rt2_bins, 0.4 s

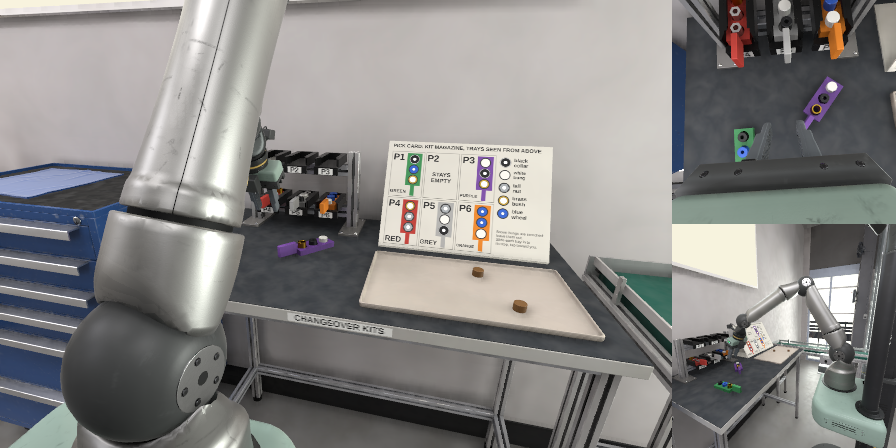R 606 156 132, 44 1 -90, 1 -100 0, 34. Base. Camera -149 -199 385, 91 22 -35, 24 -97 1

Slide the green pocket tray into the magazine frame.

0 51 138 130 127 124 129 176 128 128 128
